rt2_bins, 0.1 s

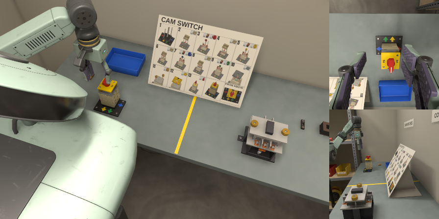R 495 91 242, 0 0 -100, 0 100 0, 60. Base. Camera -18 -299 885, 57 17 -80, 32 -95 2

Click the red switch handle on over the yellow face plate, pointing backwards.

1 128 128 128 128 128 128 127 128 128 128
